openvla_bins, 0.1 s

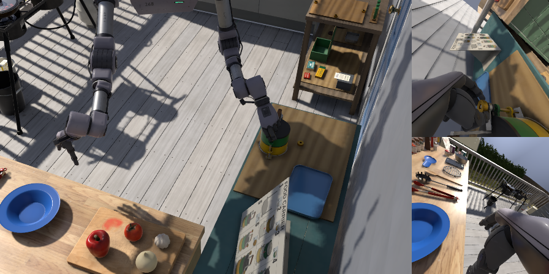R -512 65 1677, -2 79 61, -65 -48 60, 96, tips 15 -12 123, 26 105 124, 5 106 125, -16 106 122, -40 102 103. L 279 -10 1908, 41 67 62, -4 -67 74, 22, tips 16 -30 124, 22 -67 125, 5 -66 126, -11 -40 60, -27 -38 53. Base. Camera 1500, 1 -70 -71

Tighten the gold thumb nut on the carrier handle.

128 128 128 128 128 128 255 128 128 128 128 128 128 128 128 128 128 128 128 128 128 128 128 129 128 128 102 102 60 128 128 128 128 128 128 128 127 128 128 128 128 128 128 128 128 128 128
